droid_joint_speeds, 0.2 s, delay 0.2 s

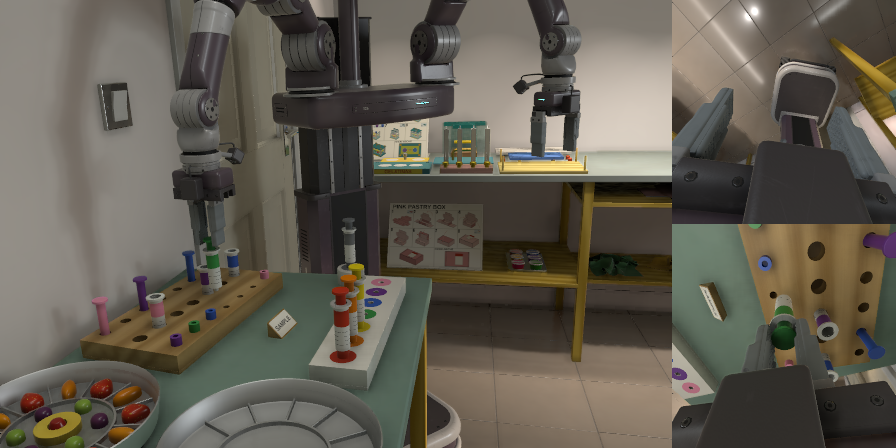R joints 55 47 27 78 0 28 -3, 306 -546 166, -1 1 -100, -79 -61 0, 23. L joints 2 28 24 101 0 26 -2, 436 203 251, 0 0 -100, 0 -100 0, 94. Torso joints 871. Base. Camera 1252 -848 450, -83 49 -27, 52 85 -5

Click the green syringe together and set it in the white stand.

[-0.06, 0.61, -0.42, -0.77, -0.02, 0.56, 0.07, 0.83, 0.01, 0.00, 0.00, 0.01, 0.00, 0.00, -0.01, 0.00, 0.000, 0.000, 0.000, 0.00]
